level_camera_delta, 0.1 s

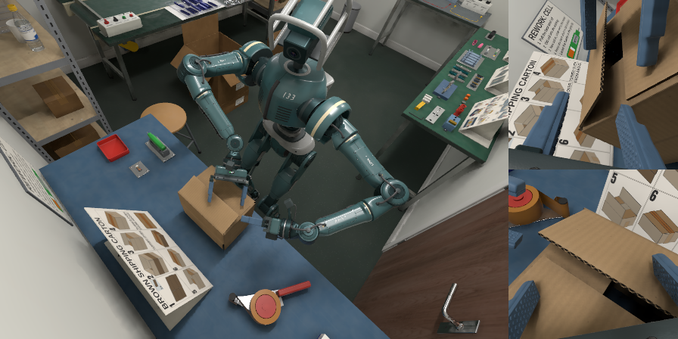R -10 805 408, -9 62 -78, -98 -18 -2, 109. L 65 790 332, -93 24 29, 33 88 34, 46. Base. Camera 1019, 9 82 56, 99 -11 0

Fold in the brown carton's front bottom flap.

R498514498502501491501 L510499490517503484513 B500500500
